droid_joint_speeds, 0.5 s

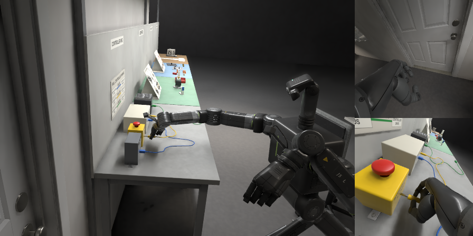R joints 89 42 -81 55 39 -92 121, 652 -507 902, 33 -12 -94, -22 -97 5, 1, tips 18 36 106, 18 59 107, 6 45 63, -10 43 56, -22 42 51. L joints 94 73 -47 117 73 -101 72, 455 359 1122, 20 -22 -95, -84 -54 -5, 14, tips 17 -26 106, 17 -68 108, 6 -43 74, -10 -40 66, -22 -39 59. Torso joints 224. Base. Camera 814 908 1590, -21 -91 -36, -98 19 7

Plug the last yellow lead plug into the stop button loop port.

[0.01, -0.07, 0.00, -0.13, -0.01, 0.05, -0.05, 1.00, 0.002, 0.005, -0.002, 0.002, -0.003, -0.002, 0.000, 0.000, 0.000, 0.000, 0.000, 0.000, 0.000, 0.000, 0.000, 0.00, 0.00, 0.00, 0.00, 0.00, 0.00, 0.00, 0.85, 0.000, 0.000, 0.000, 0.000, 0.000, 0.000, 0.000, 0.000, 0.000, 0.000, 0.000, 0.000, 0.000, 0.000, 0.000, 0.000, 0.000, 0.000, 0.000]
